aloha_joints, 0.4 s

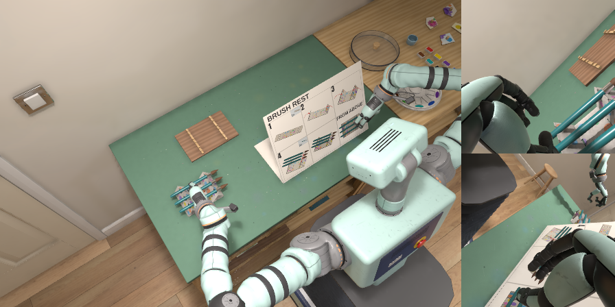R joints 72 105 -49 129 157 -73 -36, 372 -238 148, 0 0 -100, -5 100 0, 22, tips 13 22 104, 18 57 105, 4 56 105. L joints 58 123 -62 134 35 -31 100, 483 398 118, 34 0 -94, -94 -3 -34, 13, tips 14 -21 90, 14 -57 92, 6 -36 62. Torso joints 147. Base. Camera 35 505 1285, 39 -22 -89, -55 -83 -4
[1.007, 2.149, -1.082, 2.345, 0.611, -0.544, 1.740, 0.16, 0.014, -0.021, 0.090, 0.014, -0.057, 0.092, 0.006, -0.036, 0.062, 1.250, 1.834, -0.849, 2.256, 2.733, -1.269, -0.625, 0.27, 0.013, 0.022, 0.104, 0.018, 0.057, 0.105, 0.004, 0.056, 0.105, 0.147, 0.000, 0.000, 0.000]

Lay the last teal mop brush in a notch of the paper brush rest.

[1.000, 2.295, -1.070, 2.308, 0.741, -0.353, 1.558, 0.16, 0.014, -0.021, 0.091, 0.015, -0.058, 0.092, 0.006, -0.037, 0.061, 1.248, 1.830, -0.851, 2.254, 2.729, -1.269, -0.624, 0.27, 0.013, 0.022, 0.104, 0.018, 0.057, 0.105, 0.004, 0.057, 0.105, 0.147, 0.000, 0.000, 0.000]
